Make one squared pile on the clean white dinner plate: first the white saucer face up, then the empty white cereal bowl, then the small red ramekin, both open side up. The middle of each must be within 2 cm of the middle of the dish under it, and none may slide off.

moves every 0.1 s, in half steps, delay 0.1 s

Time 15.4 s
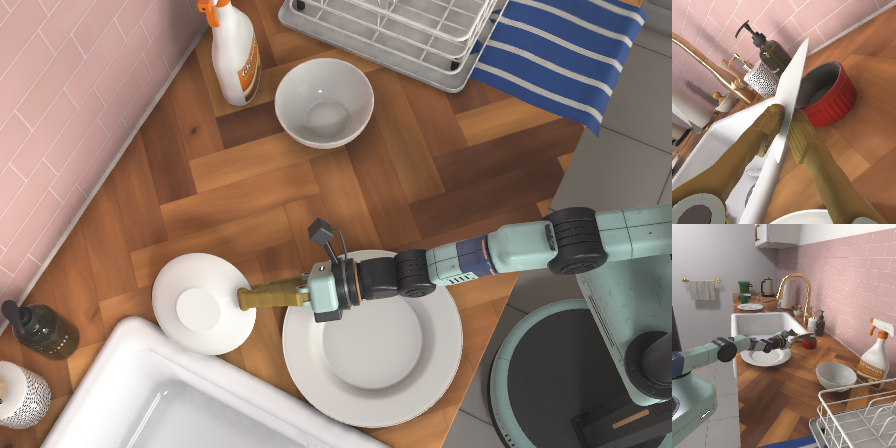C569 R460750326401510490503583555002e568729336

R510506533500508498500
R513506535498508496500
R517500539493510490500
R521492543491512487500
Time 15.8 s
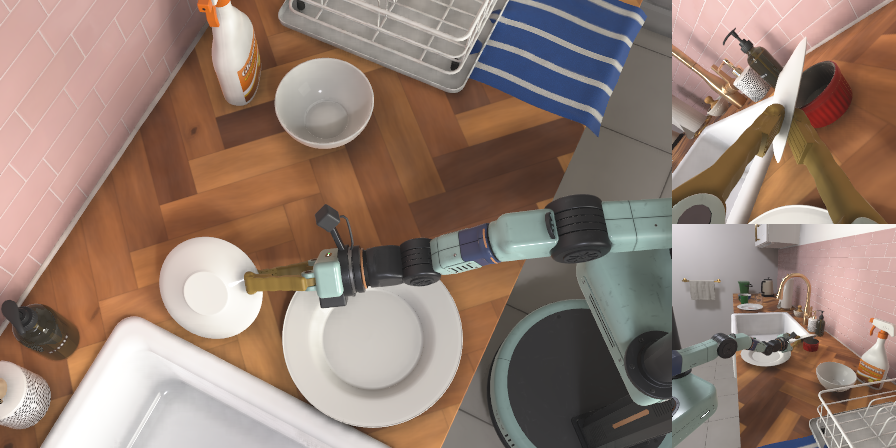C569 R462751332401513495508584554002e568725338

R525484544487514481500
R525480544484516479500
R531480542482516477500
R537482539484514479500
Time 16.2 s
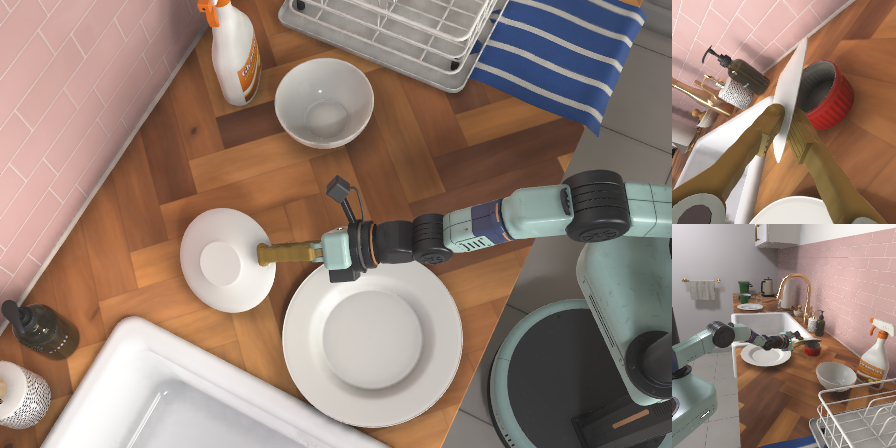C569 R468748341403525502524587544002e570713341

R543486535489512485500
R548492533493510492500
R552496528498508496500
R556498526500506498500
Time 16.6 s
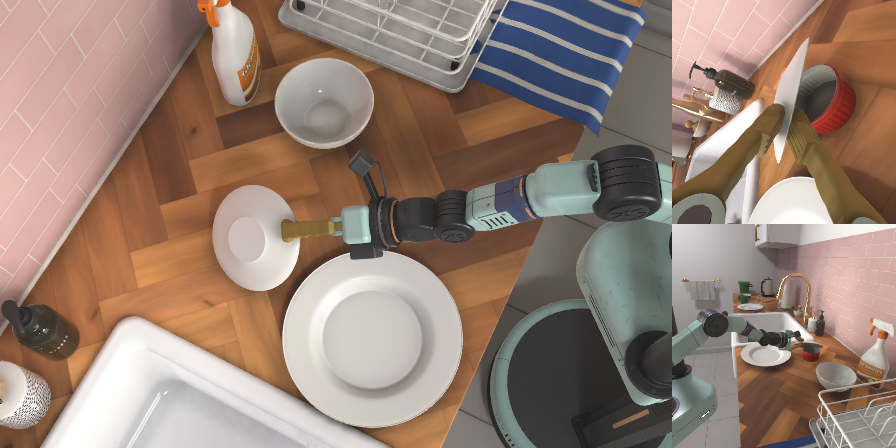C569 R477746348406534508535587535002e576701343

R556500526500506498500
R554500524500506500500
R548500523500506500500
R541500517500506500500
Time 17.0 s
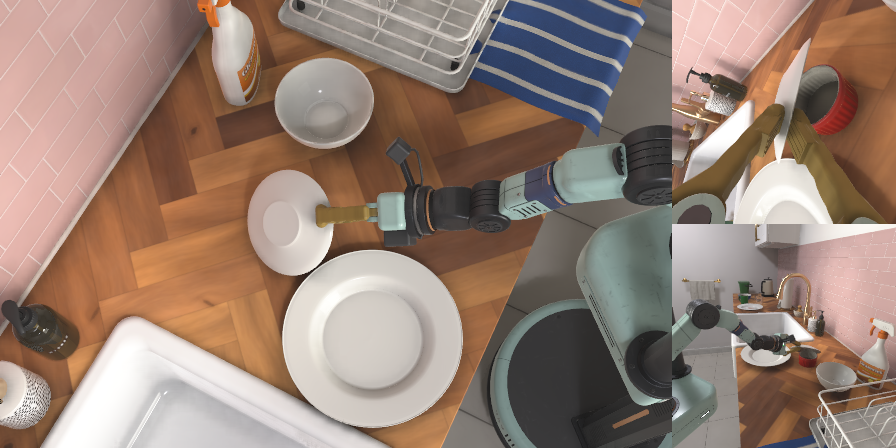C569 R488745353407534511536587534002e582693344

R525500510
hold
hold
hold
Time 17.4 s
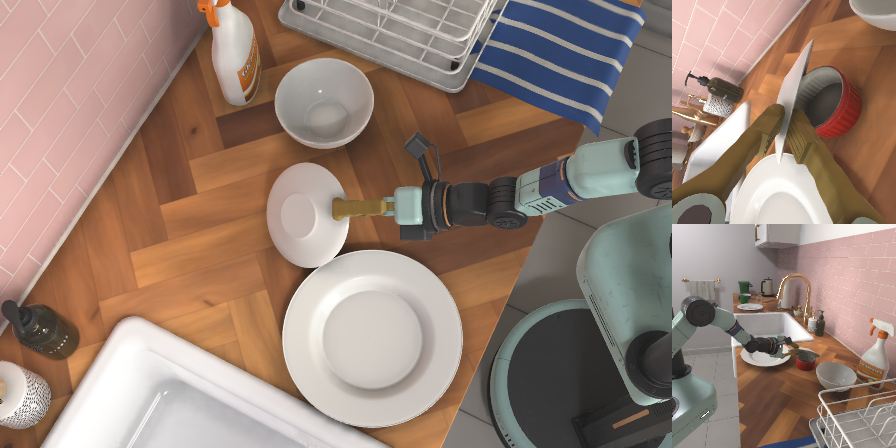C569 R493746355407535513537587533002e585691345

hold
hold
R494482496
R485464493
